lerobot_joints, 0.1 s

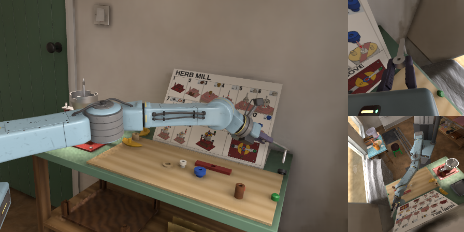R joints -21 84 -86 30 82 34 132, 949 76 111, 90 -8 -44, 14 -88 45, 23. Torso joints 360. Base. Camera 410 -625 429, 29 91 -30, 96 -28 7
{"j1.pos": -20.8, "j2.pos": 83.9, "j3.pos": -85.9, "j4.pos": 30.4, "j5.pos": 82.5, "j6.pos": 34.2, "j7.pos": 132.3, "grip.pos": 31, "t1.pos": 360.4, "forward.pos": 0.0, "left.pos": 0.0, "turn_left.pos": 0.0}

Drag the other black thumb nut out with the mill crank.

{"j1.pos": -24.4, "j2.pos": 82.4, "j3.pos": -82.4, "j4.pos": 37.9, "j5.pos": 86.1, "j6.pos": 32.9, "j7.pos": 124.5, "grip.pos": 0, "t1.pos": 360.4, "forward.pos": -0.1, "left.pos": -0.1, "turn_left.pos": 0.0}
